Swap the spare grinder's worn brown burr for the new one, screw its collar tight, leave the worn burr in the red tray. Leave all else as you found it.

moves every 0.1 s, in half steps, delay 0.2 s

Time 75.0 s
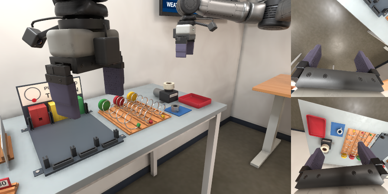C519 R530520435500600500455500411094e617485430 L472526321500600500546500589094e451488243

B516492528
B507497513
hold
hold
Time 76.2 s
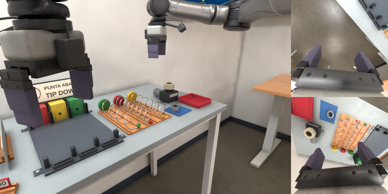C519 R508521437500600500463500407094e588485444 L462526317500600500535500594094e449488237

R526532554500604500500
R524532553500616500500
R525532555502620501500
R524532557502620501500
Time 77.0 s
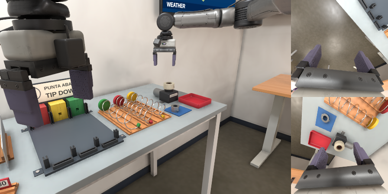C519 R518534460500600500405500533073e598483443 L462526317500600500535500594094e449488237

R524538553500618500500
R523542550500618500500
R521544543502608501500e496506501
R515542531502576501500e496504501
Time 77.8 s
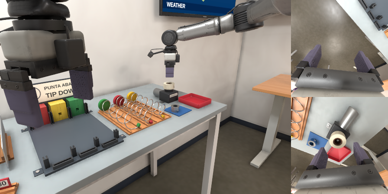C519 R526551477500600500512500599073e598486443 L462526317500600500535500594094e449488237

R502498501500500500500
R500502500
R499524496
R497548490
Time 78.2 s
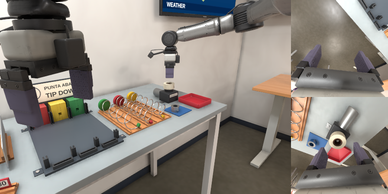C519 R526551477500600500513500599073e598486443 L462526317500600500535500594094e449488237

R499560491
R499558496500500500460
R500542500499500502460
R500524500500500500460
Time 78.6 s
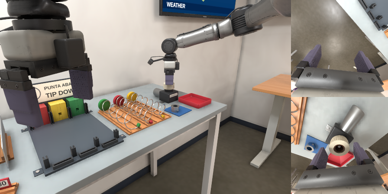C519 R526561476500600500513500599073e596489443 L462526317500600500535500594094e449488237

R500508500502500501460
R500502500502500501460
R500500500500500500490
R500500500500500500490
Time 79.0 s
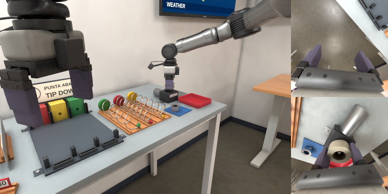C519 R526566476500600500513500599056e595492442 L462526317500600500535500594094e449488237

R500500500500500500490
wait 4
R500500500500462500500
R499498502500422500500
R499498502500398500500
R499498502500388500500
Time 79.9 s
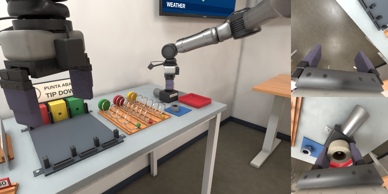C519 R526565476500600500503500600055e595492442 L462526317500600500535500594094e449488237

R499498502500384500500
R500498500500382500500
R500498500500382500500
R500498500502382501500e499492502
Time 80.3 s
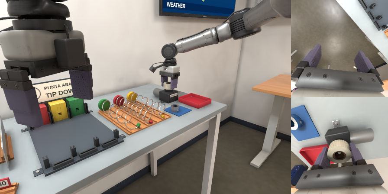C519 R526565476500600500430500572055e595492442 L462526317500600500535500594094e449488237

R502498501502382501500
R502498501502384501500
R502498501500384500500
R502498501500382500500
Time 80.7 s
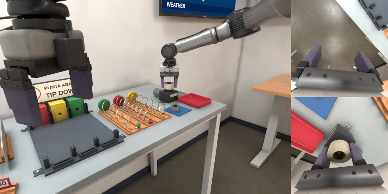C519 R525565476500600500400500492055e595492442 L462526317500600500535500594094e449488237

R502498501500382500500
R502498501500382500500
R502498501502384501500
R502498501502382501500
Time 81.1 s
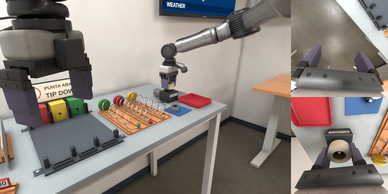C519 R525565476500600500441500419055e594492442 L462526317500600500535500594094e449488237

R504498501500382500500
R504498501500382500500e499490502
R504498501502382501500
R504498501502384501500
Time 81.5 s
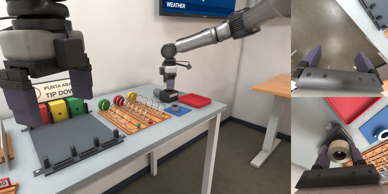C519 R525565476500600500523500403055e595492442 L462526317500600500535500594094e449488237

R503498503502382501500
R503498503502382501500
R503498503502382501500
R503498503502382501500
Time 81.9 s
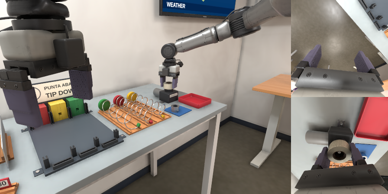C519 R525565476500600500589500455055e595491442 L462526317500600500535500594094e449488237

R501498503502382501500
R501498503502386501510
R501498503502400501509
R501498503502420501500
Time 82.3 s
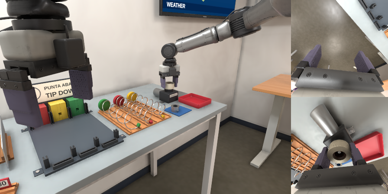C519 R526565476500600500592500539055e595491442 L462526317500600500535500594094e449488237

R501498503500454500500
R501498503500484500500
hold
hold
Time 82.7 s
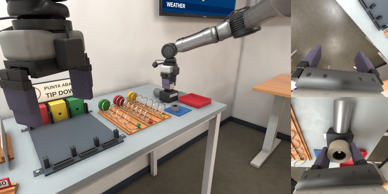C519 R526565476500600500556500583062e595491442 L462526317500600500535500594094e449488237

hold
hold
R500500500500538500500
R498500499500578500500
R498500499500602500500e497496501
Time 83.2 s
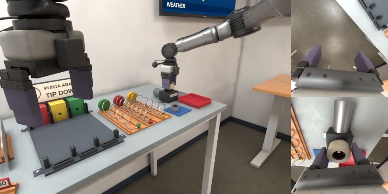C519 R526565476500600500557500582064e595491442 L462526317500600500535500594094e449488237

R500500500500612500500
R499500502502616501500
R499502502500618500500
R498500499499618502500
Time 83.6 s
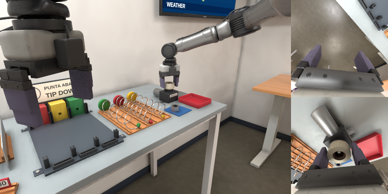C519 R526565476500600500598500519064e595490442 L462526317500600500535500594094e449488237

R500500500500618500500
R502500501500616500500
R500500500500618500500
R500500500500618500500
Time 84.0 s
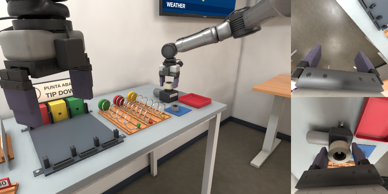C519 R526565476500600500578500438064e595491442 L462526317500600500535500594094e449488237

R500500500500618500500e497498501
R500500500499618502500
R500498500499618502500
R500500500500616500500
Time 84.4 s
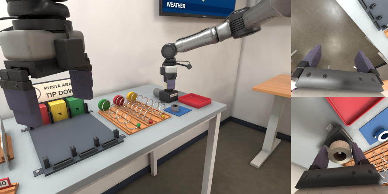C519 R526565476500600500503500400064e595491442 L462526317500600500535500594094e449488237

R500500500500616500500
R500500500500618500500
R502500501499618502500
R501500498499618502500e499494502
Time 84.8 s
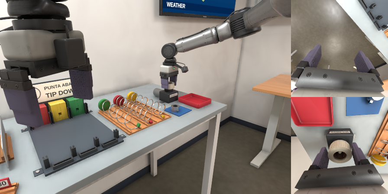C519 R526565476500600501426500432064e595492442 L462526317500600500535500594094e449488237

R501500498498618499500
R498500499500618500500
R500502500500616500500
R500500500499618502500
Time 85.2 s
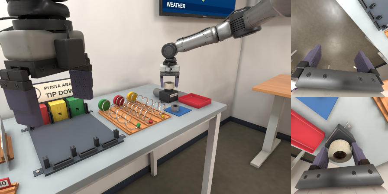C519 R526565476500600500401500513064e595491442 L462526317500600500535500594094e449488237

R500500500499618502500
R500500500500618500500
R500500500500614500479
R500500500500600500500
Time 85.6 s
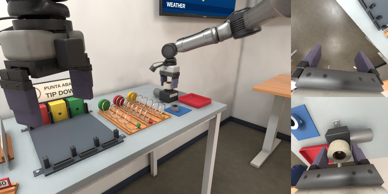C519 R526565476500600500446500584064e595492442 L462526317500600500535500594094e449488237

R500498500500580500500
R500500500500546500500
R499500502500518500500
hold
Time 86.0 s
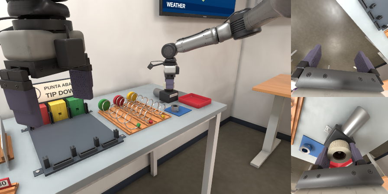C519 R526565476500600500510500600055e595492442 L462526317500600500535500594094e449488237

hold
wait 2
R499498502500460500500e499492502
R499498502500420500500
R499498502500398500500
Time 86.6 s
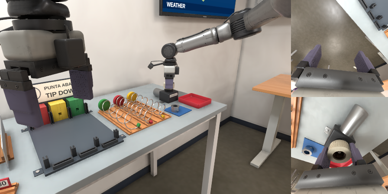C519 R526565476500600500513500599054e595492442 L462526317500600500535500594094e449488237

R499498502500388500500
R499498502500382500500
R501498503500382500500
R501498503500382500500
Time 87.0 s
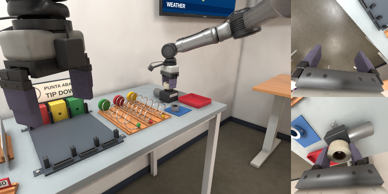C519 R526565476500600500447500585054e595492442 L462526317500600500535500594094e449488237

R501498503500382500500
R499498502500382500500
R499498502500384500500
R501498503502384501500e499492502
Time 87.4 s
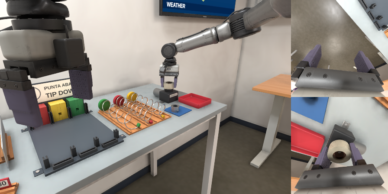C519 R526565476500600500401500514054e595492442 L462526317500600500535500594094e449488237

R501498503502382501500
R501498503500382500500
R501498503502382501500
R501498503502382501500
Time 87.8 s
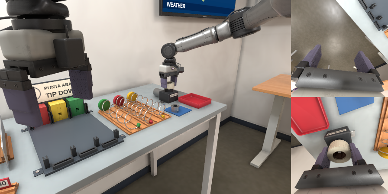C519 R525565476500600500425500434054e595491442 L462526317500600500535500594094e449488237

R501498503502382501500
R501498503502382501500
R501498503502382501500
R501498503502382501500
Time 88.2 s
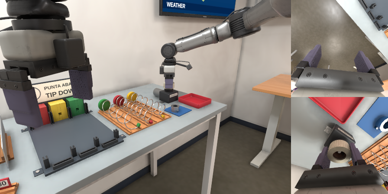C519 R525565476500600500502500400054e595491442 L462526317500600500535500594094e449488237

R501498503502384501500
R501498503502382501500e499492502
R501498503502382501500
R501498503502382501500
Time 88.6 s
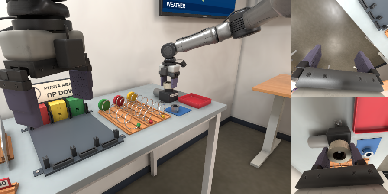C519 R525565476500600500577500437054e595491442 L462526317500600500535500594094e449488237

R501498503500382500500
R501498503500382500500
R501498503502386501510
R501498503500400500500
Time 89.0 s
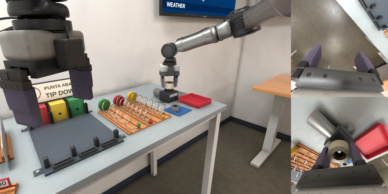C519 R526565476500600500598500518054e595491442 L462526317500600500535500594094e449488237

R501498503500420500500
R498498499500452500500
hold
hold
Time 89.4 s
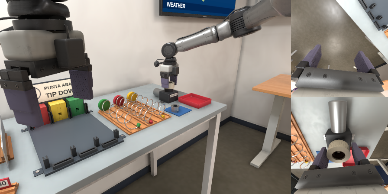C519 R526564476500600500561500579064e595491442 L462526317500600500535500594094e449488237

hold
hold
hold
R500502500499538502500
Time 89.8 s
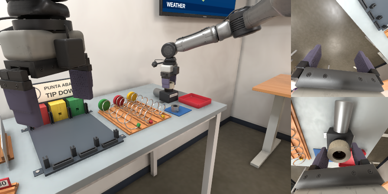C519 R526564476500600500555500583064e595491442 L462526317500600500535500594094e449488237

R500500500499578502500
R500500500500602500500
R497500501500612500500e497496501
R497500501500616500500
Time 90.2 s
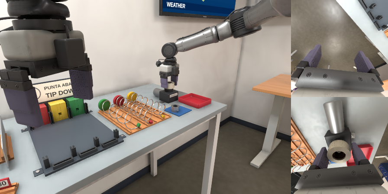C519 R526564476500600500581501558064e595491442 L462526317500600500535500594094e449488237

R499498502500618500500
R502500501500618500500
R500502500500618500500
R500500500500618500500
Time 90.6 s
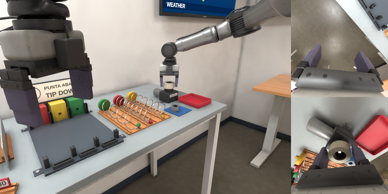C519 R526564476500600500597500476064e595490443 L462526317500600500535500594094e449488237

R500500500500616500500
R500500500500618500500
R500500500500618500500
R500500500499618502500e499492502
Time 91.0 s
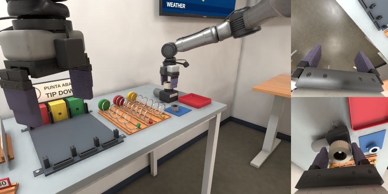C519 R526564476500600500545500411064e595491442 L462526317500600500535500594094e449488237

R500500500499618502500
R502498501500618500500
R503500499498618499500
R501500498499618502500
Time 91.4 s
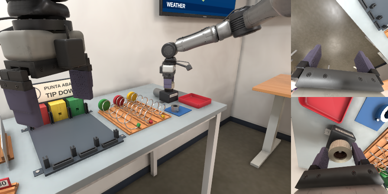C519 R526564476500600500461500408064e595490443 L462526317500600500535500594094e449488237

R500500500500616500500
R500500500500616500500
R498500499500618500500
R498500499499618502500
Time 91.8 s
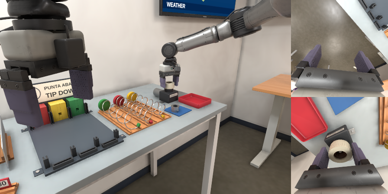C519 R526564476500600500405500470064e595491442 L462526317500600500535500594094e449488237

R500502500499618502500
R502500501500618500500
R500500500500618500500
R498500499500618500500
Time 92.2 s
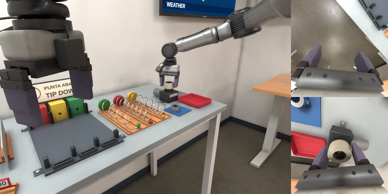C519 R526564476500600500415500553064e595491442 L462526317500600500535500594094e449488237

R501500498500614500479e497494501
R500500500500600500500
R500498500499582502500
R500500500499546502500
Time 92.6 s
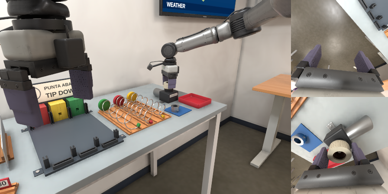C519 R526564476500600500484500599064e595492442 L462526317500600500535500594094e449488237

R500500500500516500500
hold
hold
hold
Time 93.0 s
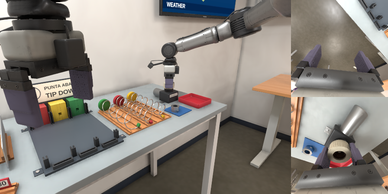C519 R526564476500600500513500599054e595491442 L462526317500600500535500594094e449488237

hold
R499500502500462500500
R499500502500422500500
R501498503500396500500
R501498503500386500500
R501498503503384499500
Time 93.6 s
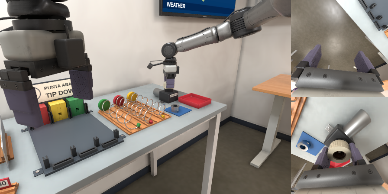C519 R526564476500600500486500599054e595491442 L462526317500600500535500594094e449488237

R501498503502384501500
R501498503502382501500
R501498503502382501500
R501498503502382501500
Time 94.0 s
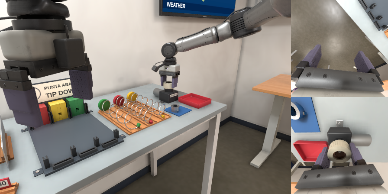C519 R526564476500600499416500555054e595491442 L462526317500600500535500594094e449488237

R501498503502382501500
R501498503502382501500e499492502
R501498503502384501500
R501498503502382501500
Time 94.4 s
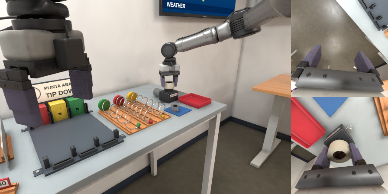C519 R525564476500600499404500471054e595492442 L462526317500600500535500594094e449488237

R501498503502382501500
R501498503502382501500
R501498503502382501500
R501498503500382500500
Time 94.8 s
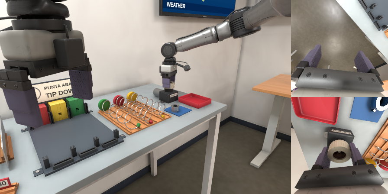C519 R525564476500600500459500409054e595491442 L462526317500600500535500594094e449488237

R501498503500382500500
R501498503500382500500
R501498503500382500500
R501498503500384500500e499492502
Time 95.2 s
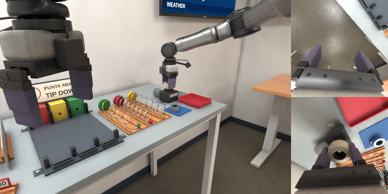C519 R525564476500600500544500410054e595491442 L462526317500600500535500594094e449488237

R501496503500384500500
R501496503500382500500
R501496503500382500500
R501496503500382500500
